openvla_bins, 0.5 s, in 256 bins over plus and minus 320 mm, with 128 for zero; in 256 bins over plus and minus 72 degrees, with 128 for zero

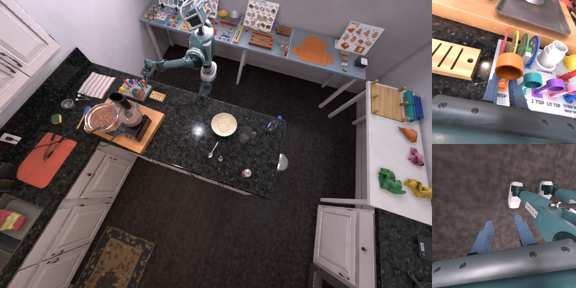R -81 -1033 2255, 1 57 82, 7 82 -57, 40. L -763 -655 1556, -28 92 28, -95 -31 9, 19. Base. Camera 2273, 2 -33 -94

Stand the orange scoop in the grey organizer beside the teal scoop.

128 128 128 128 128 128 94 128 129 131 128 128 128 25 128 128 128
